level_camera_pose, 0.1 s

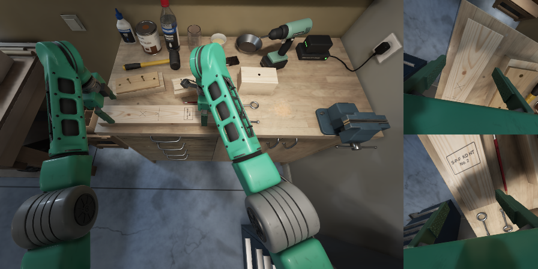R 18 546 319, 1 100 -1, 14 1 99, 104. L -366 546 331, 0 100 0, -15 0 99, 104. Base. Camera 634, 0 93 37, 100 0 0
R505637330501600499514501599104 L408637333500600500485500599104 B500500500

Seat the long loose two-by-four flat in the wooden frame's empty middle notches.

R501637333500600500501500600104 L406637333500600500497500600104
